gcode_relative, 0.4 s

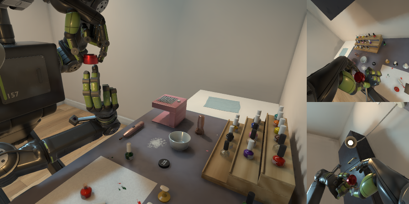R 450 0 308, 0 1 100, 65 -76 1, 54, tips 15 12 124, 24 81 125, 6 82 125, -10 40 66, -21 39 59. L 449 -1 347, 1 -1 -100, -58 -82 0, 17, tips 15 -24 124, 15 -67 125, 6 -45 62, -10 -43 56, -22 -42 51. Camera 803 -304 417, -48 79 -38, 85 52 2

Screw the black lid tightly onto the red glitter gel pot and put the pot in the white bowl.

T1 G91 G1 X0.0 Y0.0 Z0.0 A0.0 B0.0 C0.0 S54.4
T2 G91 G1 X2.2 Y1.6 Z-22.1 A0.0 B0.0 C0.0 S1.6
